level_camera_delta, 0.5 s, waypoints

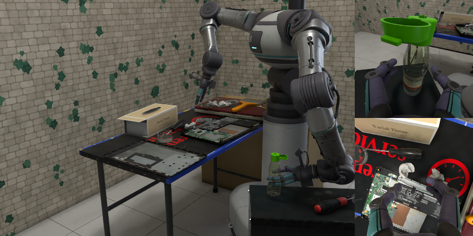R 71 335 1407, -33 94 9, 27 0 96, 38, tips 0 -26 96, 8 24 97, -8 24 97. L 247 436 909, -88 27 39, 40 0 92, 51, tips 0 32 96, 8 -31 97, -8 -31 96. Camera 448, -1 28 96, 100 4 0

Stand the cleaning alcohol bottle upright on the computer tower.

R500500500500500500501t500500500i500500500m500500499 L531486487500500500501t500499500i500500500m500500500
